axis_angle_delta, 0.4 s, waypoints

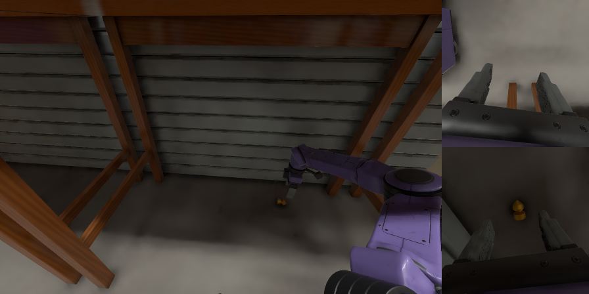R 447 -586 111, 0 0 -100, -71 70 0, 70. L 321 360 319, 0 0 -100, 71 71 0, 70. Base. Head -29 36. Camera 127 -42 745, 71 -39 -58, -48 -88 0

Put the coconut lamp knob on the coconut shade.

right position: 0.4 0.5 -1.4; rotation: 0.71 -0.70 -0.01 6.7; gripper: 6.5
left position: 0.0 0.0 0.0
base: 0.0 0.0 0.1
